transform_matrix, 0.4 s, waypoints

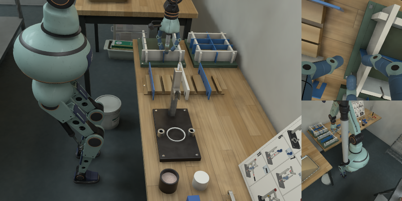R 419 -41 884, -1 -5 -100, 25 97 -5, 35, tips 0 -24 147, 23 14 148, -23 13 148. Base. Camera 156 -1203 1556, 14 76 -64, 99 -12 7
matrix: -0.967 0.253 -0.011 0.419 0.253 0.966 -0.048 -0.041 -0.001 -0.049 -0.999 0.884; gripper: 0.035; thumb: 0.000 -0.024 0.147; index: 0.023 0.014 0.148; middle: -0.023 0.013 0.148
base: 0.000 0.000 0.000

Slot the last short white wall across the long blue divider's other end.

matrix: -0.724 0.689 -0.026 0.444 0.690 0.724 -0.027 -0.103 0.000 -0.037 -0.999 0.884; gripper: 0.033; index: 0.021 0.012 0.147; middle: -0.021 0.012 0.147
